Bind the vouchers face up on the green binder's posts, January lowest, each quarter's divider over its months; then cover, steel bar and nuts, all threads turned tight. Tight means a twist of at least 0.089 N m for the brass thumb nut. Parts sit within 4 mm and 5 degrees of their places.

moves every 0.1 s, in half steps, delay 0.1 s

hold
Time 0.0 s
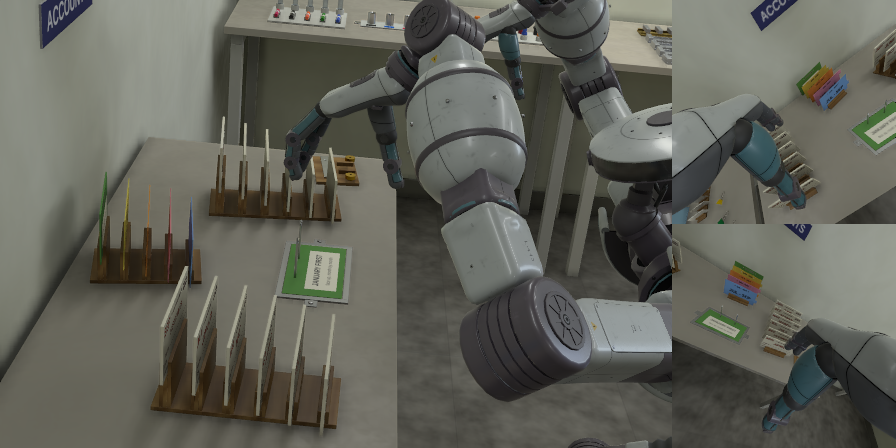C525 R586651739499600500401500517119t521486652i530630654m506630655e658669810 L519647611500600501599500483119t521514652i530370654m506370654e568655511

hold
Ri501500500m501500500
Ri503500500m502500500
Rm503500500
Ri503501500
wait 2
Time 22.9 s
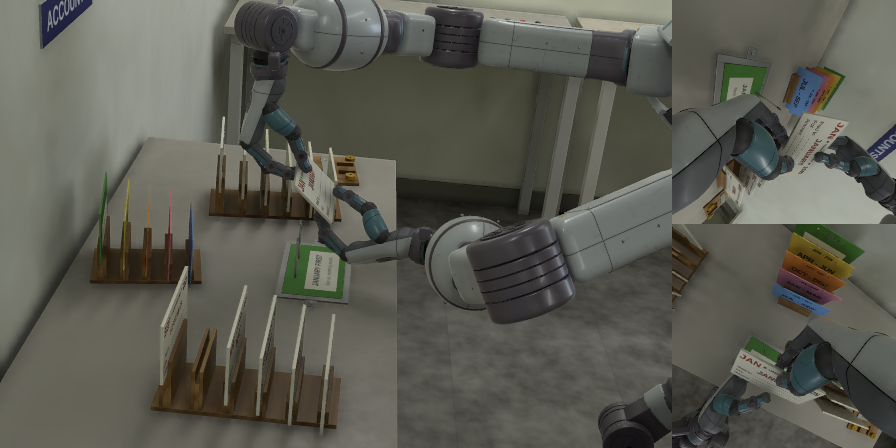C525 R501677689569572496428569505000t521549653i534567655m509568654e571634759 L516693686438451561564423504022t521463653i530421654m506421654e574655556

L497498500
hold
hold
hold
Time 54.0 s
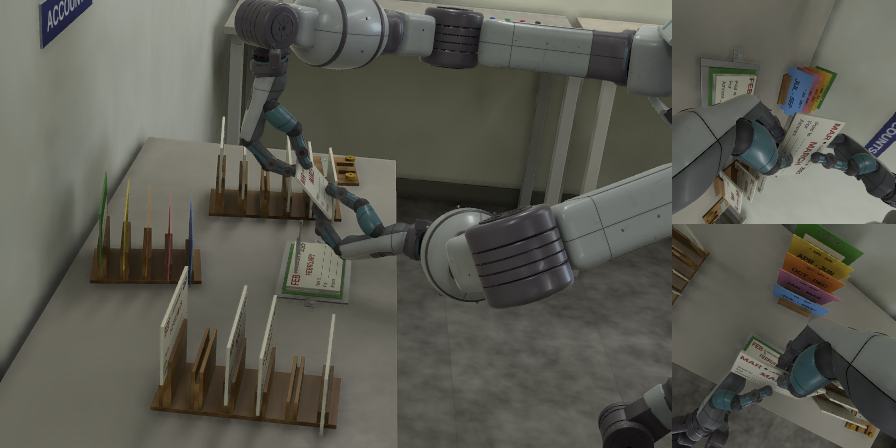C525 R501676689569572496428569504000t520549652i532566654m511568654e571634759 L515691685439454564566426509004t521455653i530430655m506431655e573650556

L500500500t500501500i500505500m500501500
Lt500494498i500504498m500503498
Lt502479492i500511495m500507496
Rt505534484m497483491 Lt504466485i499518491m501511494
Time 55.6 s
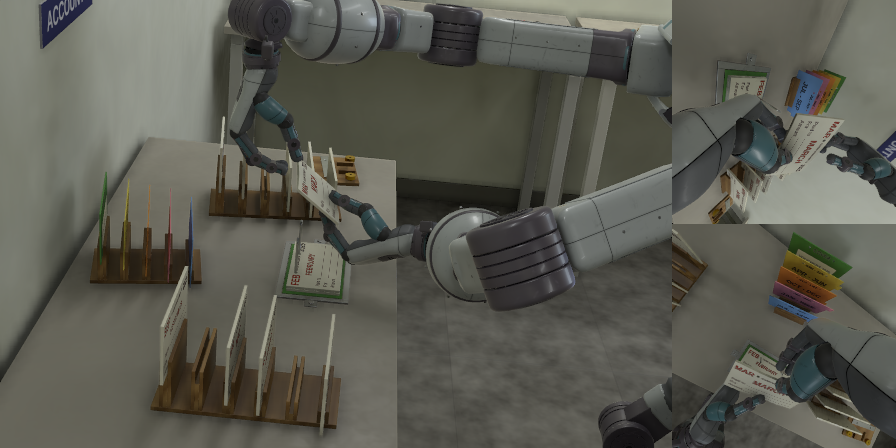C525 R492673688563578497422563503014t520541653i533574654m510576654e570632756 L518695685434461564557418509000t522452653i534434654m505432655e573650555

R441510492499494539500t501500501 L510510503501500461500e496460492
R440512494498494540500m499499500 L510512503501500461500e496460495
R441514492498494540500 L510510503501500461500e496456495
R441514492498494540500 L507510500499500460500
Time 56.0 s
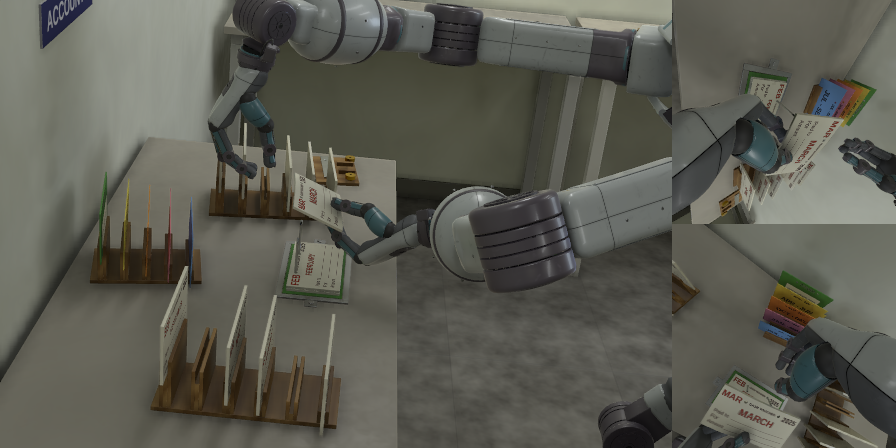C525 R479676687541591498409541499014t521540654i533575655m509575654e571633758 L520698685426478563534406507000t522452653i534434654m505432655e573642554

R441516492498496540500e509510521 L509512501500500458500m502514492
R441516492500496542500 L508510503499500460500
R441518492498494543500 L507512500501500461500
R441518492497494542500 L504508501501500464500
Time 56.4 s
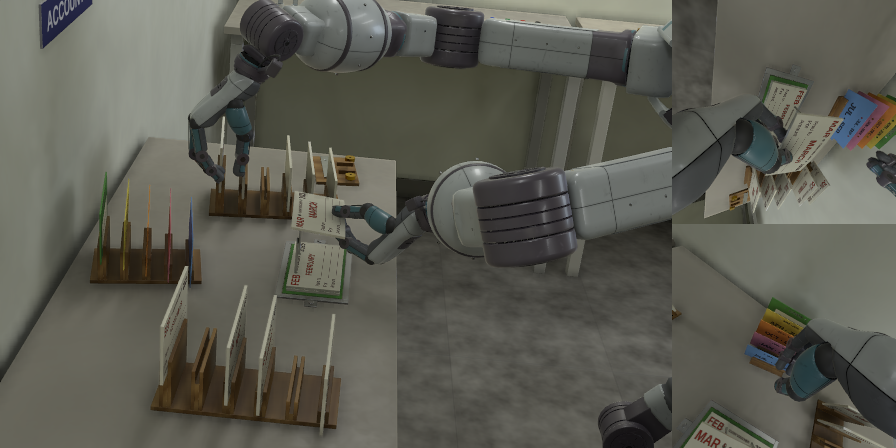C525 R466679685515599499401515495014t521541654i533575655m509575654e572635760 L521701686423499563507400506000t522452653i534434654m505432654e572633553

R441520492498494540500 L504508501501500471500
R441518492498494540500 L503504502500502480500
R443522491498494540500 L502502501498502489500
R446528493498494540500e509534509
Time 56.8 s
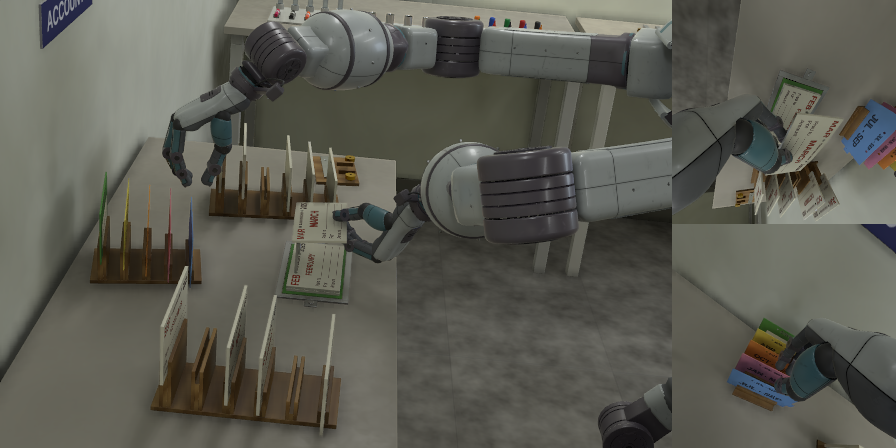C525 R454683684488599498401488491014t521541654i533575655m509575654e573642762 L522703686424510564492401506000t522452653i534434654m505432654e572627553

R456538493498494533500 Li495522489
R468546497498496523500
R482542497498498513500
R494530498500500507500
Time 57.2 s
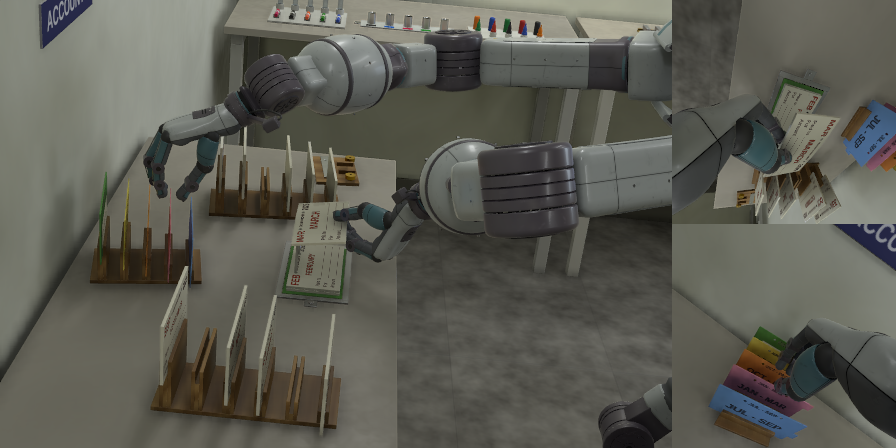C525 R446690683472596496405472488014t521541654i533575655m509575654e574648762 L522703686424511564491401506000t521452653i529433654m505433654e572626554

R498514499 Lt506465483i500522489
hold
R500500500
hold
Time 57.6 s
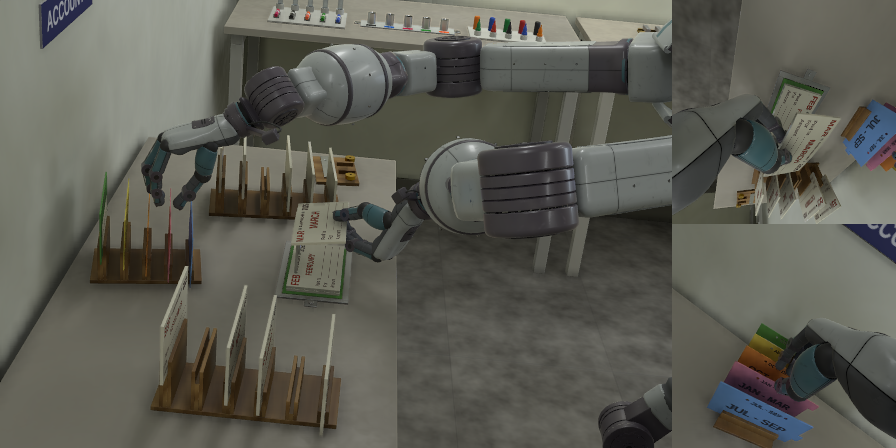C525 R446692682471596496405471488014t521541654i533575655m509575654e574650762 L522703686424511564491401506000t522452653i532434654m505433654e572626554

hold
R502508501 L498504499502500501500
R503516502499500502500 L498510496
R503528502 L498516496502500504500i497523488
R500532503e505512504 L498518496502502504500
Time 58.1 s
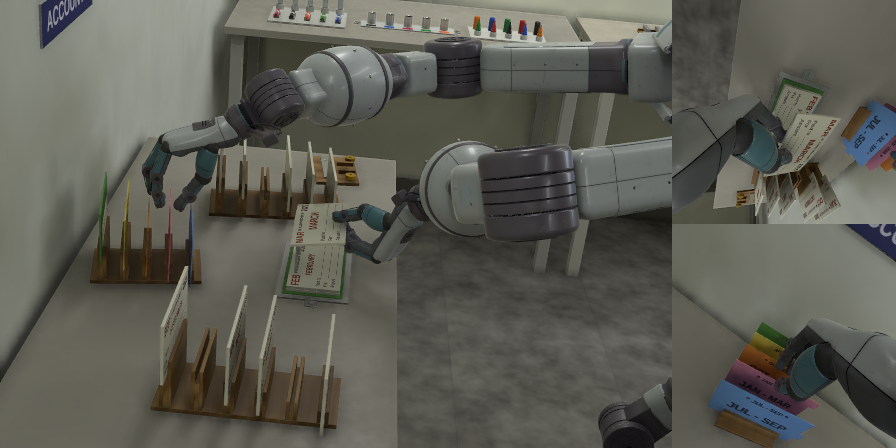C525 R446694683470595496405470488014t521541654i533575655m509575654e575652762 L522704685424510564492400505000t522452653i532434654m505433654e572629553

R500532503 L498522499
R502524501 L498520499t506465483i500522489
R503514500 L502516501
R500506500 L502512501
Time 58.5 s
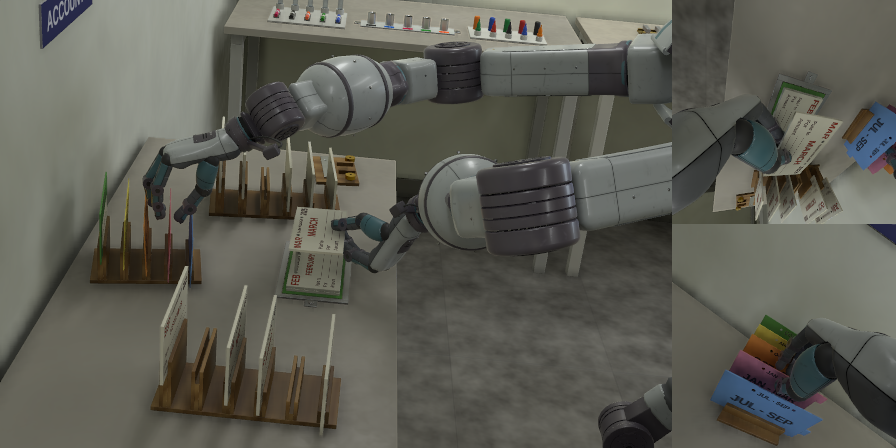C525 R446700683470595496405470488014t521541654i533575655m509575654e575654762 L521708685424508564494400505000t521452652i529433654m505433654e572632552

hold
hold
L500500500
hold
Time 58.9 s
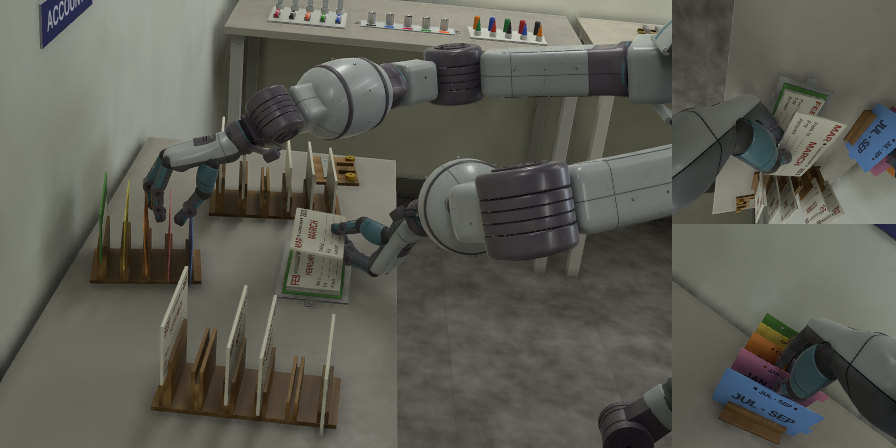C525 R446700683470595496405470488014t521541654i533575655m509575654e575654762 L521709685424508564494400505000t521452652i529433654m505433654e572633553

hold
R497500500501500491500t500505500i500496500m500497500 L502500501
R496500499504500481500t500506500i500494500m500495500
R492496497504500474500t500506500i500494500
R495500496504500474500t500506500i500494500m500495500
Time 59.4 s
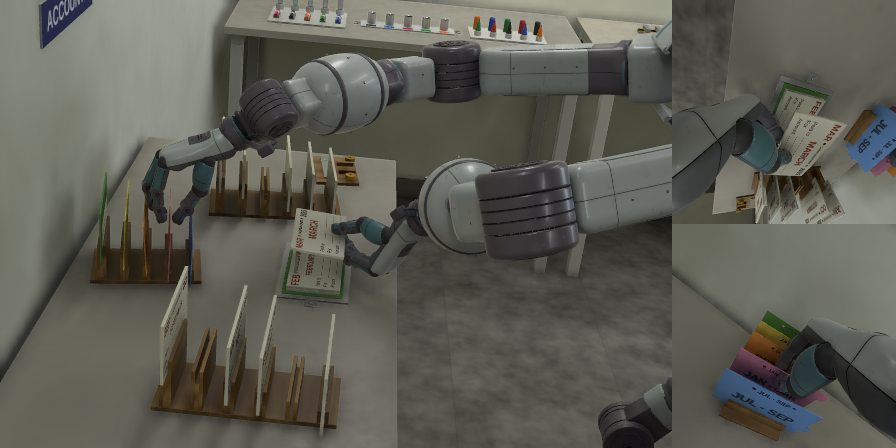C525 R446700683480598498403480488005t521546654i533570655m509571654e573650758 L522709685424508564494400505000t521452652i529433654m505433654e572633553

R496498499503500482500t500505500i500494500m500495500 L498500499
Rt500505499m500495500 L497500498
Rt501507498i499495498m500498499 L498500496
Rt502521491i498489495m499492495 L501500496
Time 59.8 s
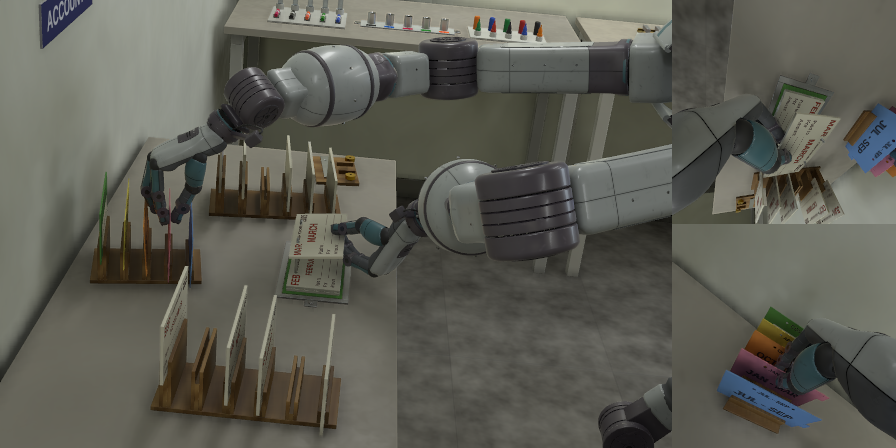C525 R445700683488599499401488488000t521548654i534566656m509567655e571648754 L521709685424508564493400505000t521451652i529433654m505433654e573633552

R500498500t504534484i496483492m499486492 L504500495
R500494500t505537481i495481491m498484491 L506500499
R500478500t505536482 L506500502
R500462500e498476503 L508498503
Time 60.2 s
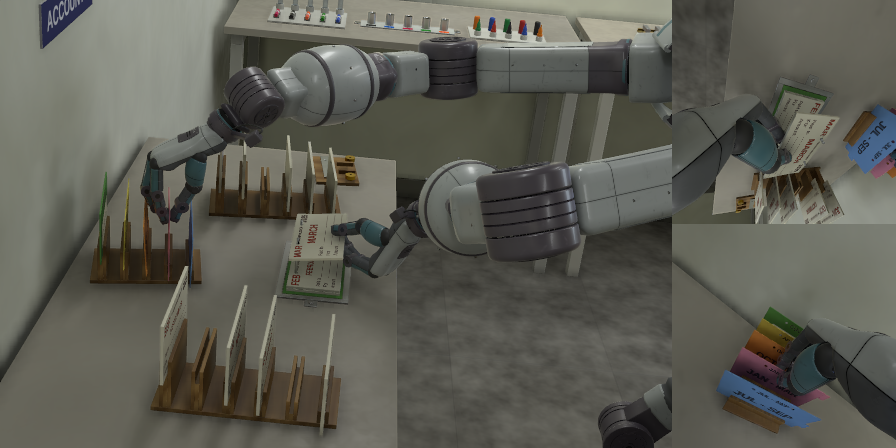C525 R445699683488599499401488488000t520551652i531567655m507567654e571648754 L522709684424508564493400505000t521451652i529433654m505433654e573633552

R501438498i498480491e495464504 L506498505
R500422500e495458504 L505498506
R500414500e496460502 L501500506
R499416502e496460499 L499498504
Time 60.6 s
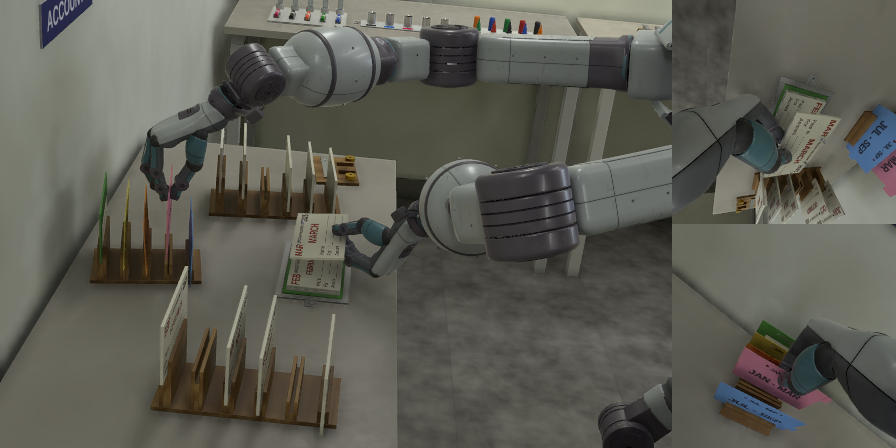C525 R445685683488599499402488488000t519551652i526567655m505566653e570640755 L522709685424508564493400505000t521451652i529433654m505433654e572633552

R500438500e497472498 L499498502
R502464501t507535483i502479491e497484498 L500500500
R502488501e497494498
Re500494503
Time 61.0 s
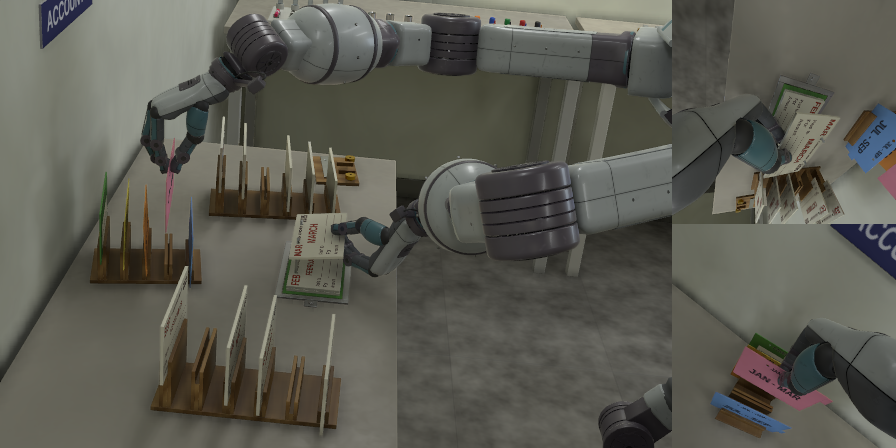C525 R446676683488599499401488488000t519551652i525567655m505566653e570636755 L521709685424508564493400505000t521451652i529433654m505433654e572633553

Ri504478490
R500500500
hold
Rt504535483i499480491
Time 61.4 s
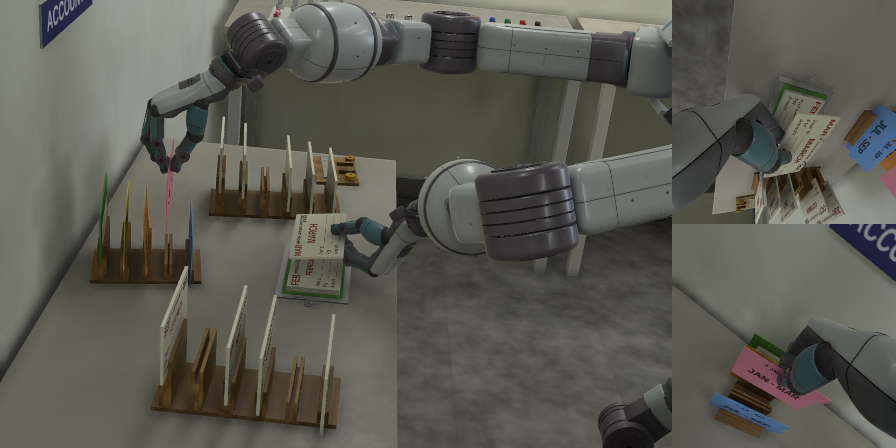C525 R445676683488599499402488488000t521551653i531566655m506566653e570636755 L521709685424508564493400505000t521451652i529433654m505433654e572633553

R503500500498500499500 Lt504473489i500518493m501510496
R510500500499500494500 L500502500499500492500t501491497i500506498m501503499
R523500502499502487500 L500506500497500483500t500501500i499500500m500500499
R545498505502504477500t503535483i501479490 L497510500498500472500i499499500m500500499
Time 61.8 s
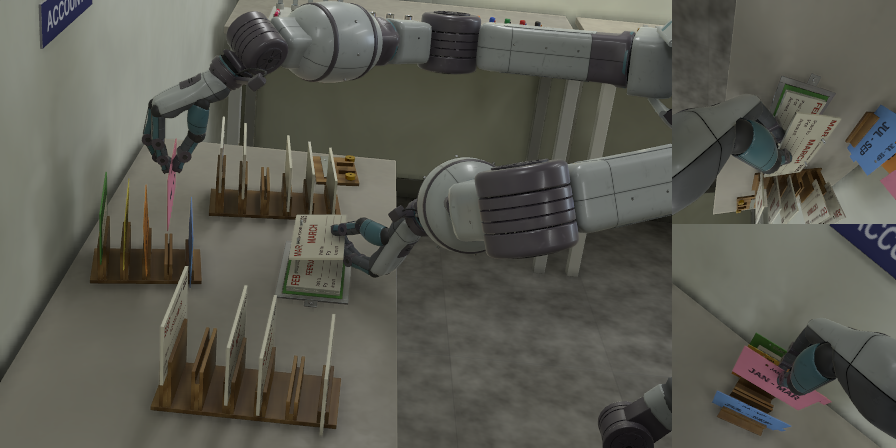C525 R448676683492600498401492488000t520551653i528567655m505566653e570636755 L522710685424512564488401505000t521453653i530432654m506432654e572630553

R563498508501506468500 L497514500497500463500m500499500
R576496508502508462500 L498514499496500458500t500500499i500499500m500499500
R580498508502508460500i495484493e500480503 L500514500496500458500t500502499i500497499m500497499
R582496510502508457500e500480500 L498514499496500460500t500506500i500492500m500492500
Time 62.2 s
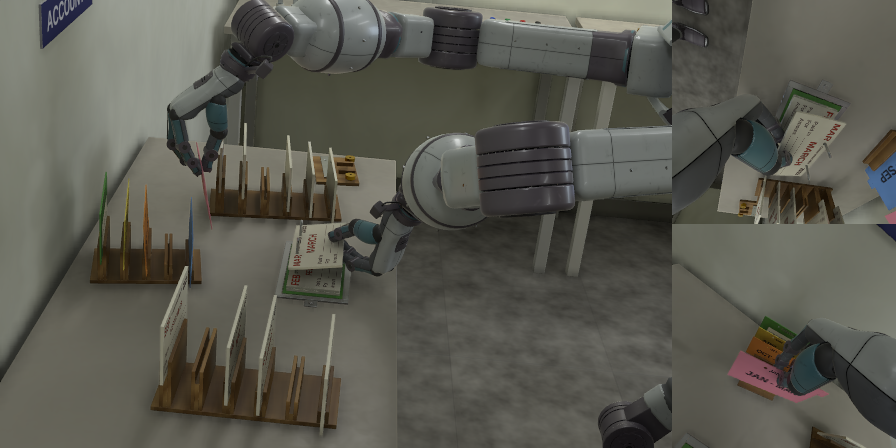C525 R460676684511599499401511493000t520550653i537564654m506567654e570634756 L522713685429530564466406506003t521454653i529430654m505430654e570621557

R582496510502508457500e500486500 L500514500496500465500t500510501i500490500m500489500e493458527
R582498510502508457500e498492499 L511514498498500476500t500507501i500491501m500492501e498500506
R581500507502506457500e498496499 L523516499i500496500e504520491
R581500507502506457500e500498500 L530514497e504518491
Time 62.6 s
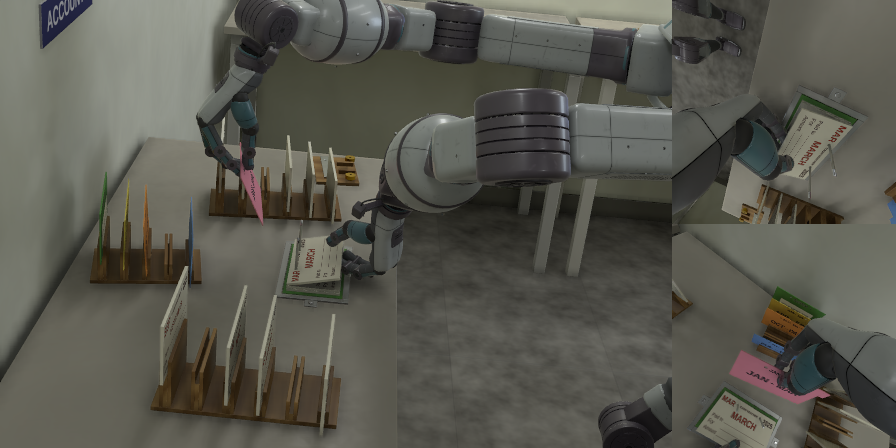C525 R480675687542591498409542499000t520551653i535565654m505567654e570631758 L524717685437544564448415507022t521463653i529421654m505420654e569614560

R581498507502506457500 L532512496498500499500e502514494
R576500510502508460500i494483492m502483491 L534506497e504506488
R567500509501508464500 L534494497500500500500e505502489
R550504506500504473500 L531486498501500506500i500501500e505496489
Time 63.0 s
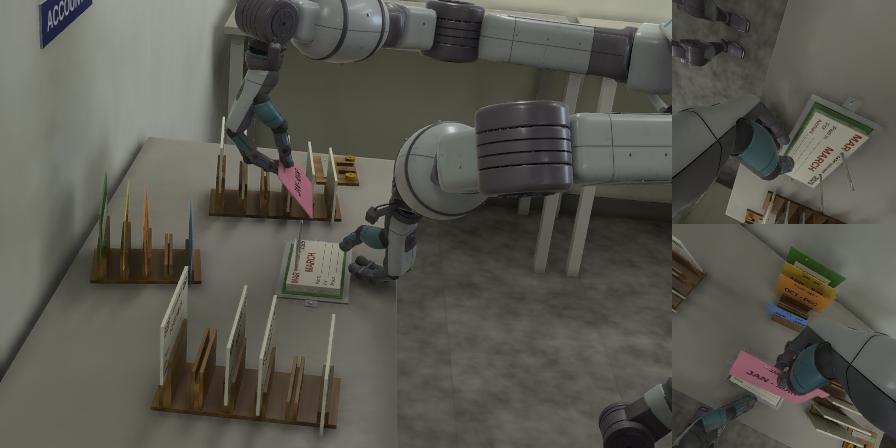C525 R496675688563577496423564503000t519551653i533565654m512567654e571632759 L531718685437545563447415508022t521463653i529420654m505420655e570616559

R529502504500502483500i496482492m495485492 L523476499502500511500e507498483
R513500502 L510476500500500520500
L497478500501500530500
R501500498501500498500t508535484i499481492m499483491 L492484501503500537500
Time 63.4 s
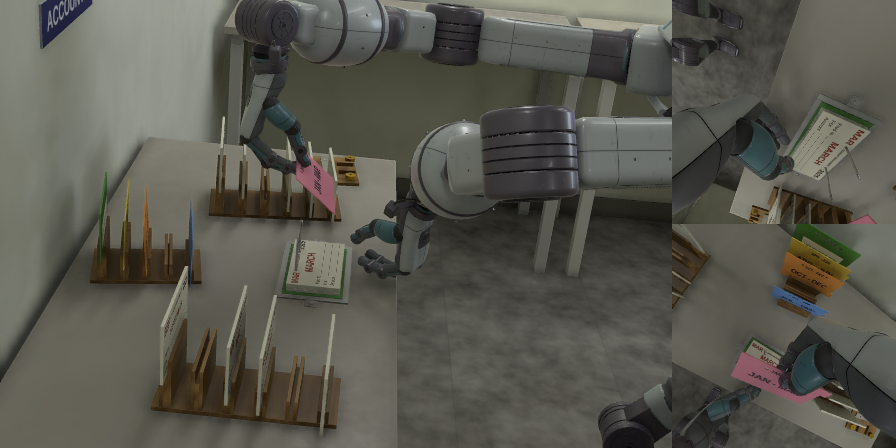C525 R500675689569572496428569504000t517551652i529566654m507567654e571633759 L533713684432536563459409508022t521463653i529421654m505420655e571617556

L489484502505500541500
L488482503504500542500
L489482502504500542500
L489480502504500542500
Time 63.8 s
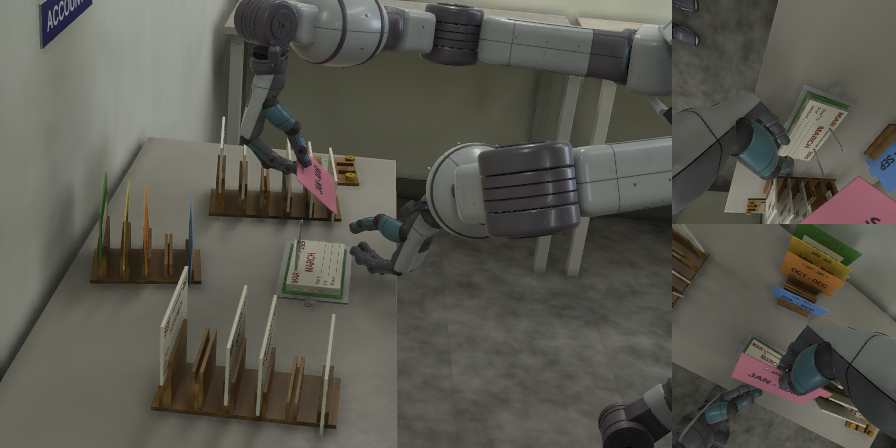C525 R500675688569572496428569504000t517551653i529566655m508567654e571633759 L530709685425515564485401506022t521463653i529421654m505420655e572629553

L489482502504498542500
L489482502504498542500
L487484501504498542500
L487486501503500544500
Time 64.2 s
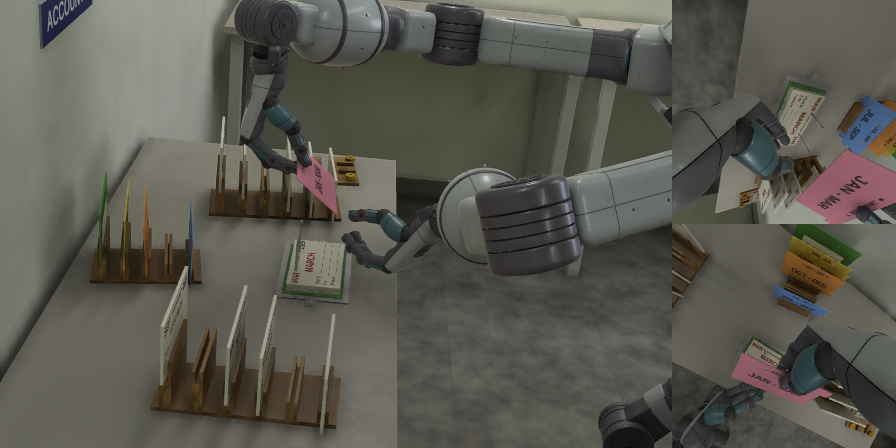C525 R500675689569572496428569504000t517551653i529566655m508567654e571633759 L528704685423492564514401504022t521463653i529421654m505420655e574640551

L486486502503500544500
L486484502504500542500e505548506
L484484501504500542500e504544508
Rt509535483i500481491 L483484503504500542500e503540510
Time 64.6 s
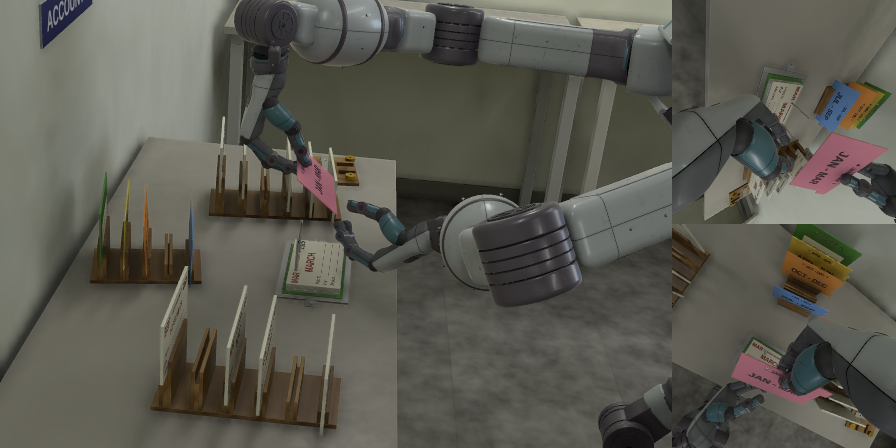C525 R500675689569572496428569504000t517551653i529566655m508567654e571633759 L525699685429469564542409502022t521463653i529421654m505420655e575649552

L482486502502498538500
L477478501503498530500
Rt509536483i494487494m499482490 L473476500503500520500
L469472502
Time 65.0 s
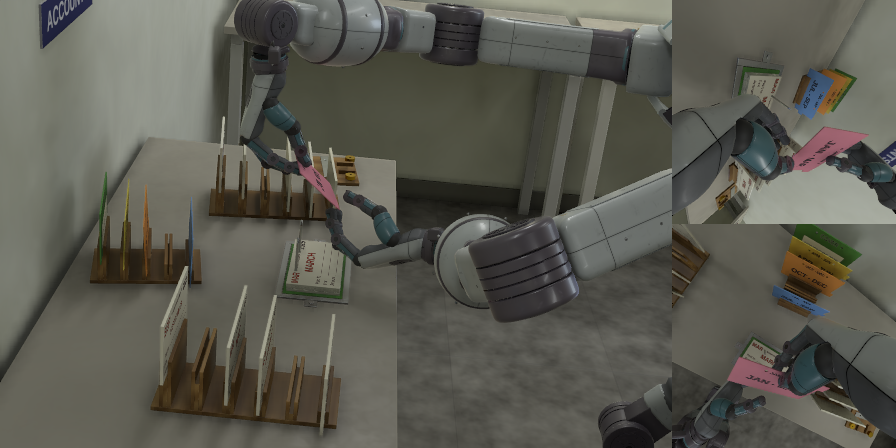C525 R500675689569572496428569504000t517550653i537562653m507568654e571633759 L521694686437454563560420501022t521463653i529421654m505420655e575654554

L468474504
Rt511536482i494485493 L473478503
L482484502
hold
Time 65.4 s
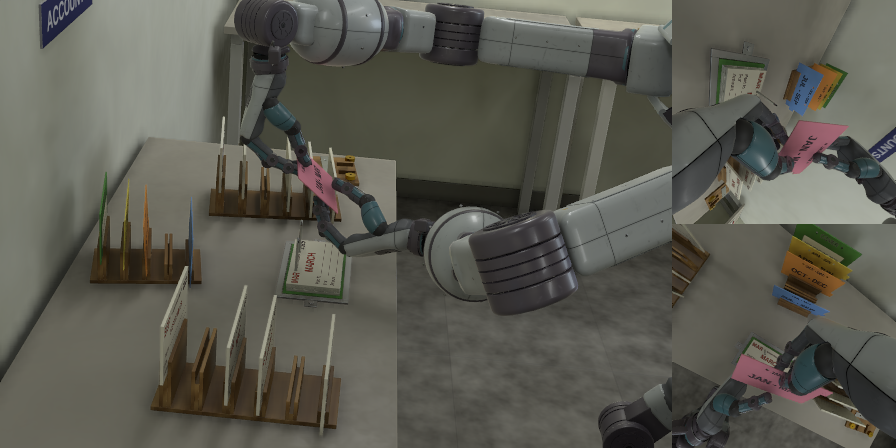C525 R500675689569572496428569504000t516551652i532565654m505567654e571633759 L516690686438453563561421501022t521463653i529421654m505420655e574651554

Rt513536483i497483492
hold
hold
L503500507497490500500t500497500i500502500m501504500
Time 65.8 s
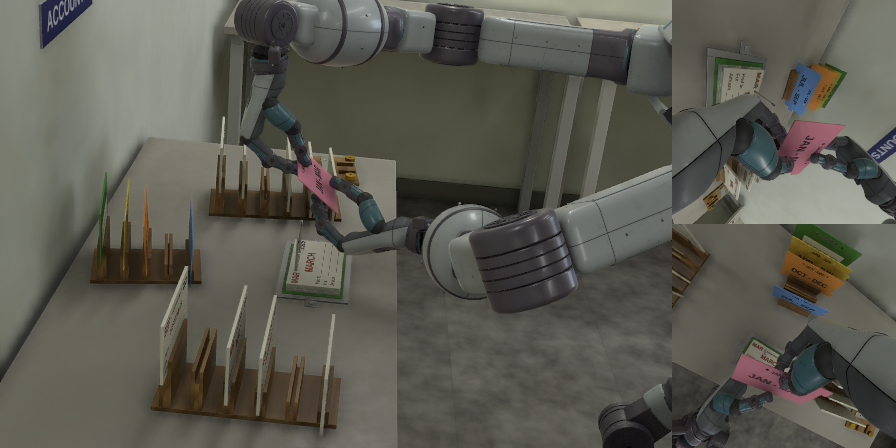C525 R500675689569572496428569504000t516550652i534564654m505567654e571633759 L515689686438453563561420501022t521463653i529421654m505420655e574651554

L505498513494482501500t500495500i500503500m501505500
L507498517496484499500i500504500m500505500e481504540
L503500512497490498500t500496500i500504500m500505500
Lt500496500i500504500m500505500
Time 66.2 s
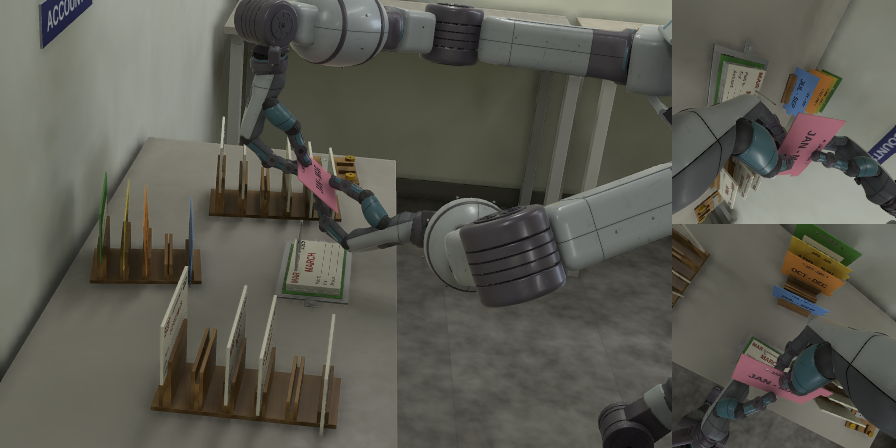C525 R500675689569572496428569504000t516550652i534564654m505567654e571633759 L516689688432455558560420509012t521458653i529425654m506426655e571651560

Rt514536482i495482491 L500500500t500496500i500504500m500505500
Lt500496500i500504500m500505500
Lt500496500i500504500m500505500
Lt500496500i500504500m500505500
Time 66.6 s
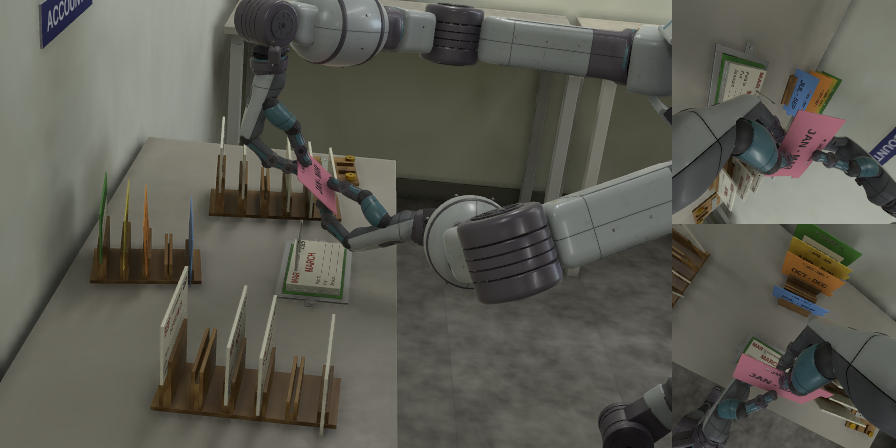C525 R500675688569572496428569504000t516550652i530565654m505567654e571633759 L516689688431456558559420510002t522454653i529430654m506432655e571651560

Lt500496500i500504500
Lt500501500i500504500m500500499
R500500500 Lt501493498i500503499m500503498
Lt502479492i500511495m501508496
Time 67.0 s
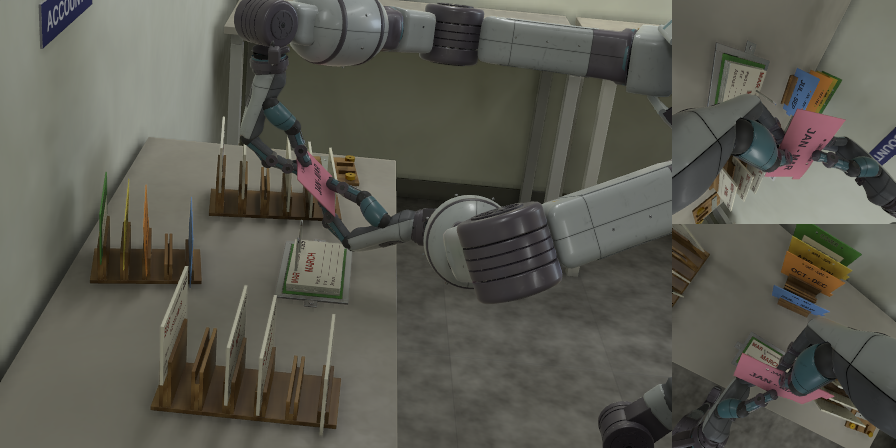C525 R500675689569572496428569504000t516550652i530565654m505567654e571633759 L516689688431456558559420510000t521453654i529433655m506434654e571652560

Rt508519493i500490496m502491495 Lt504465484i499519490m501512494
R500500500500502500500t499500500i500499500m500499500 Lt505463482i499522489m501513493
Rt500499500i500501500m499500500
R499500502500500500500m499501500 Lt505465483
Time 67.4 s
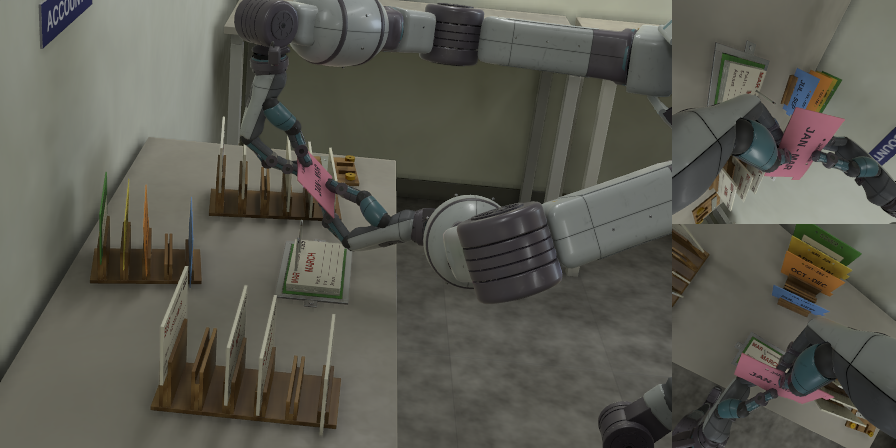C525 R500675689569572495428569505000t516548653i530566655m505568654e571633759 L516689688431456558559420510000t522450653i530434654m506435654e571652560

R496496502t501501500i499501500m500501500 L503502500
R490490503t501500500i499501500m500501500 L508506499501500498500i497521490
R488484513499498504500t500496500i499505500m499505500 L513514499501500491500
R494486533499498514500t503492500i502508500m501509500 L517518497500502483500
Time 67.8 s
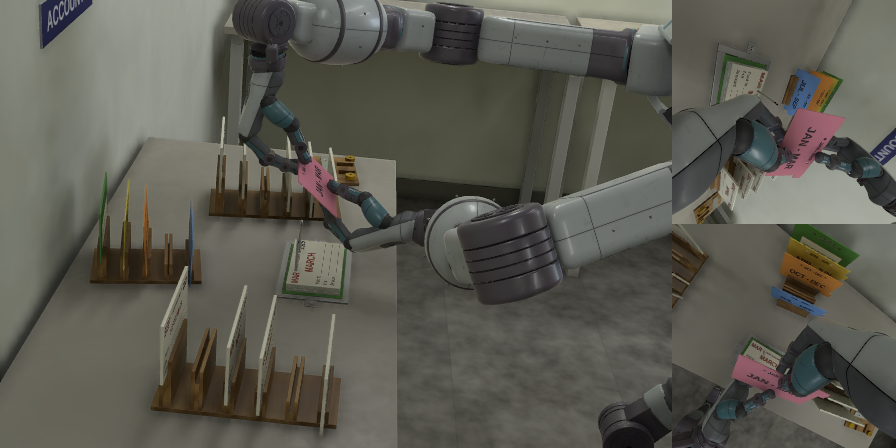C525 R499673689569573496428569504002t517547653i529568655m504570654e571632758 L517691688430457558558419509000t523450653i533435654m506435654e571652560

R507494559500498524500t504493500i503507500m502509500 L515518496500502473500
R524506584501498533500t504496500i503504500m503504500 L514516498500504466500
R536514597499496539500i503501500m503500500e576516634 L511514498501504461500
R540518602498496540500m502498500e590516636 L508514496499504460500
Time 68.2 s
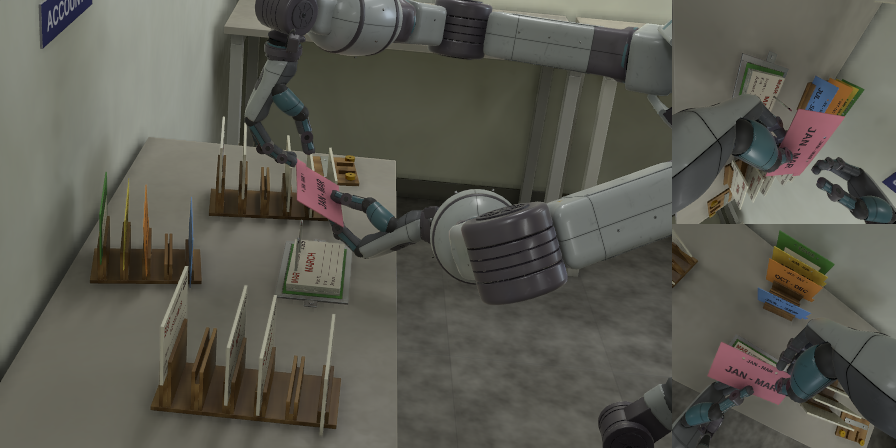C525 R501674704552585498415552503015t521540653i532575654m507577654e581633778 L520695688424472559539408507000t524450653i533435654m506435654e572648557

R541522601498496540500m502498500e600516631 L506514495499504460500
R539522600501496540500 L506516495499506460500
R541524601501496540500 L506518495500506458500
R541520601499496539500 L505514494499504457500
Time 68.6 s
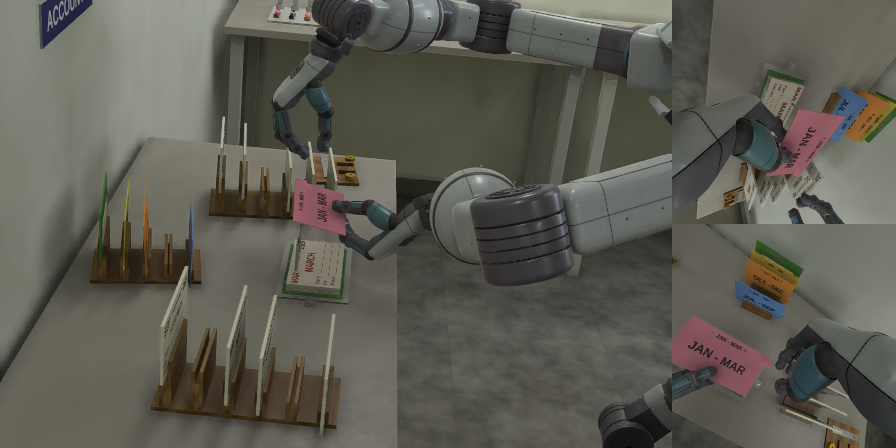C525 R508679724526597499403526500015t521540653i534575654m509576654e601637803 L521699686421494561513401506000t524450653i533435654m506435654e573640553

R541522601499496539500e631514599 L504514495498504462500
R541524601501496540500 L504512498498504469500
R539528600501496540500 L502510497499504477500e499460502
R540530598499496539500 L501504498499502487500
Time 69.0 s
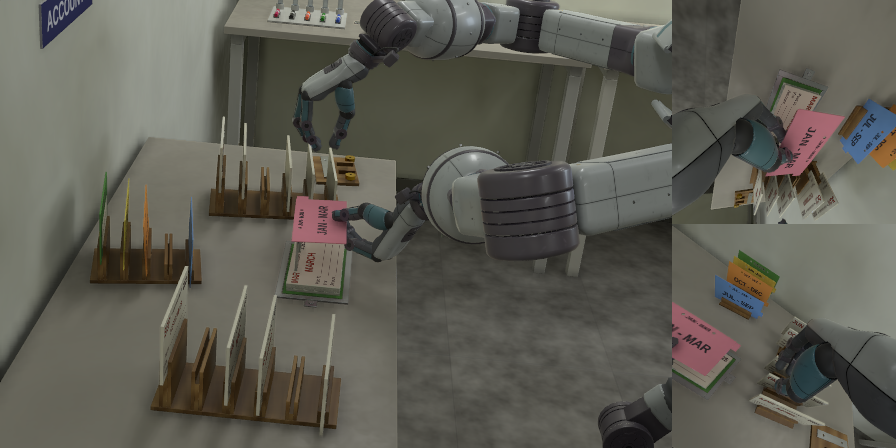C525 R515684744499600500400498497014t521540653i534575654m509576654e627640822 L522703686423511563491401506000t524450653i533435654m506435654e573631552

R536534587499496536500 L498502499499500494500
R529548570499496529500
R517548544500498517500
R508542520500500507500
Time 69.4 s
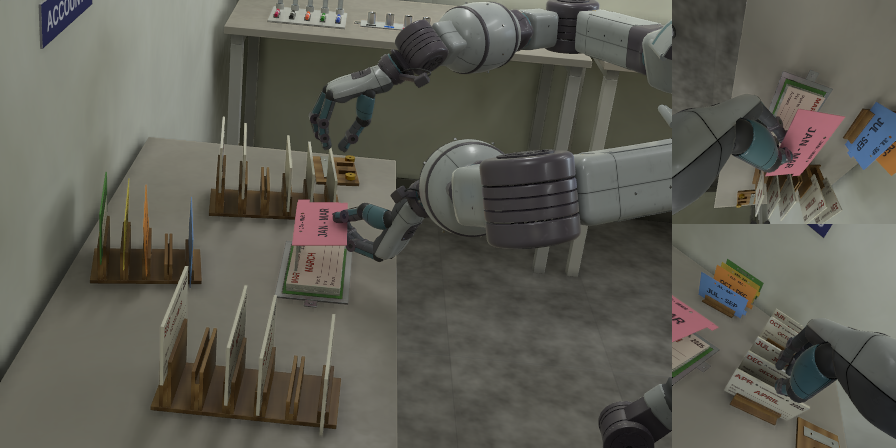C525 R520692759478598499403478494014t521540653i534575654m509575654e648641830 L522703686424513563488401506000t524450653i533435654m506435654e572629552

R501524506
hold
R499502502
R500500500 Li495521489
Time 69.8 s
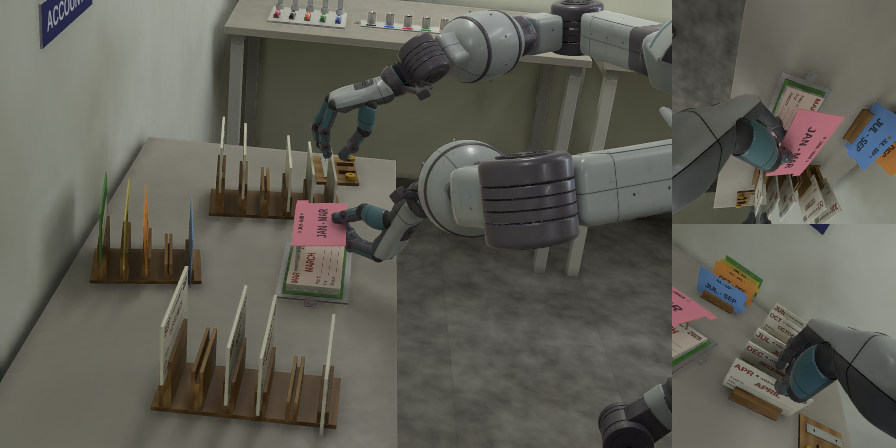C525 R520695759478597499403478494014t521540653i534575654m509575654e650642831 L522703686424513563488401506000t524450653i533435654m506435654e572629552

hold
hold
R498508499 L500504500498502499500
R500516500 L500506500498502496500
R500526500 L500512500498504496500
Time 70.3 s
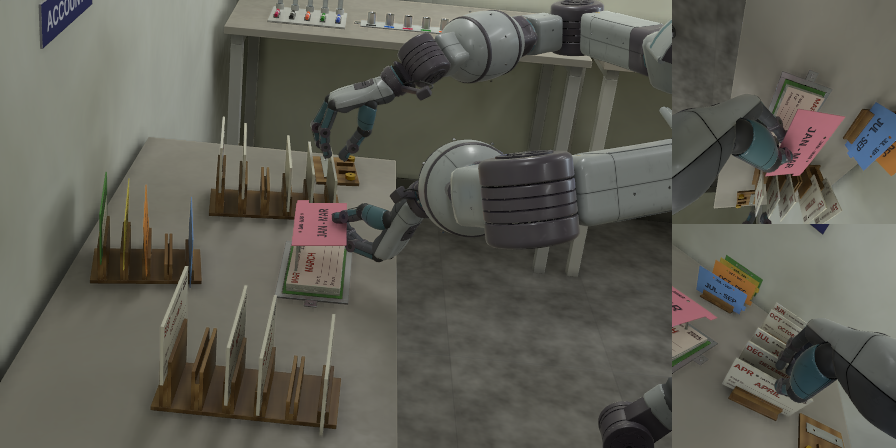C525 R520696759478597499403478494014t521540653i534575654m509575654e649642830 L522703686424514564488401507000t523450653i533435654m506435654e572628553

R500530500 L502516501498502496500
R500532500 L502520501497502498500
R500528500 L500518500
R500516500 L500516500
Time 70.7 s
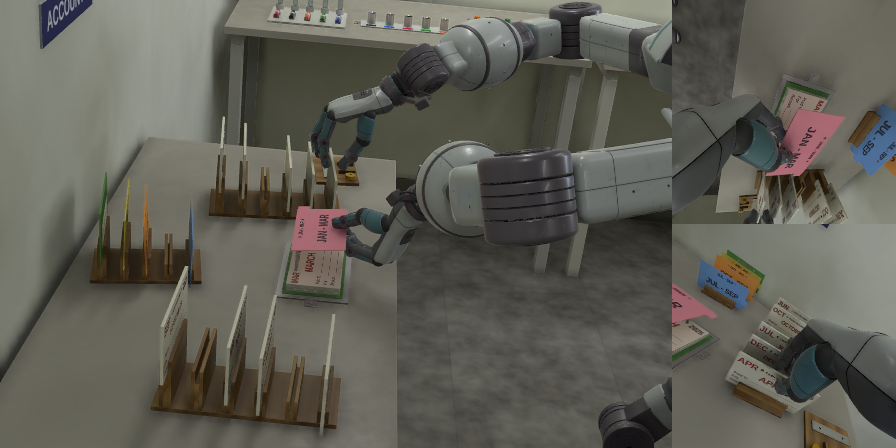C525 R520702759478598499403478494014t521540653i534575654m509575654e649644830 L522707686425517565486401509000t523450653i533435654m506435654e572629554

R500508500 L500510500
L500506500
hold
Li496522489
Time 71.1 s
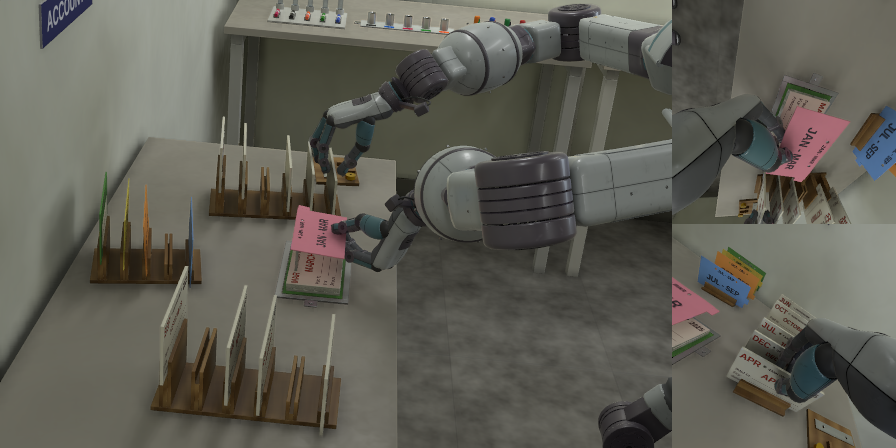C525 R520704759478597499403478494014t521540653i534575654m509575654e649645830 L522709686425517565486401509000t523450653i533435654m506435654e572630554

hold
hold
R497500500499500494500t500503500i500497500m500497500e491492499 L500498503i500521490m501513494
R497500500499500487500t500504500i500495500m500496500 L499498504
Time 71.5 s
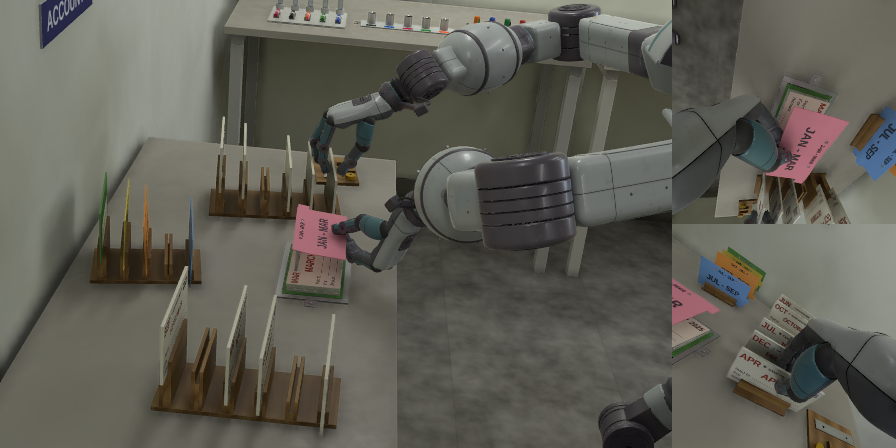C525 R520704759478598499403478494014t521540653i534575654m509575654e649644830 L522709686425517564486401509000t522450653i528434653m506435654e572630554

R494498501500500483500m500495500 L496500505
R496500499503498482500t500504500i500495500m500495500 Li497522489
R495498496501498488500t500504500i500495500m500495500 L496500499
Rt500504500i500495500m500495500 L496500495
